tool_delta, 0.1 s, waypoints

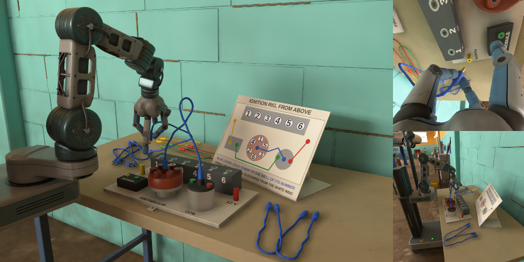R -173 376 1314, -8 95 29, -99 -10 6, 9, tips 0 -14 155, 98 0 155, 0 14 157, -98 0 156. Base. Camera 529, -1 27 96, 100 2 0

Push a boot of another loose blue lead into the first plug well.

R495463523493467462491t500516491i502500500m500472481r500500500 B500500500
